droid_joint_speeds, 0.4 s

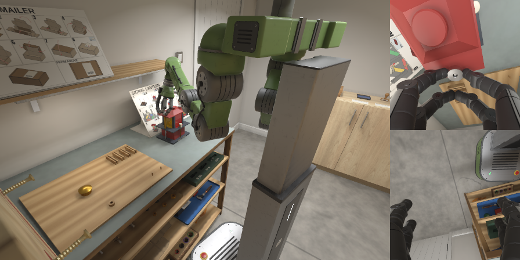R joints 73 -49 78 87 110 159 -52, 164 -463 89, 0 0 -100, 0 100 0, 126, tips 18 -74 147, 18 74 147, -18 74 147, -18 -74 147. L joints -18 11 79 22 96 155 119, 558 113 189, 3 29 -96, -100 10 0, 19, tips 19 17 146, 18 -17 146, -18 -6 142, -18 6 142. Torso joints 749. Base. Camera -325 650 635, 66 -58 -48, -65 -76 3

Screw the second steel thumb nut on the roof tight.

[-0.01, -0.04, 0.08, -0.04, -0.01, 0.01, -0.01, 0.00, 0.000, 0.000, 0.000, 0.000, 0.000, 0.000, 0.000, 0.000, 0.000, 0.000, 0.000, 0.000, 0.07, -0.56, 0.33, 0.41, 0.82, -0.77, -1.39, 0.97, 0.000, -0.004, 0.000, 0.000, 0.002, -0.001, 0.000, 0.000, 0.000, 0.000, -0.002, 0.001, -0.010, 0.000, 0.000, 0.000]
